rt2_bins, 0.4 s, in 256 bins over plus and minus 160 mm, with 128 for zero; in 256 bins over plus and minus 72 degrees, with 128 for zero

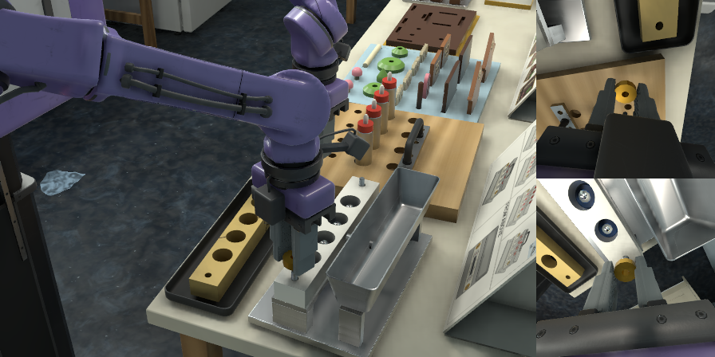R 527 39 126, 0 0 -100, 96 -28 0, 26. L 387 327 86, 0 1 -100, -99 15 0, 27. Base. Camera 901 -550 724, -47 68 -57, 83 55 -3

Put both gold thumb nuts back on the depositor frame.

0 128 128 128 128 128 128 255 185 98 150 128 128 59 255 128 128 128
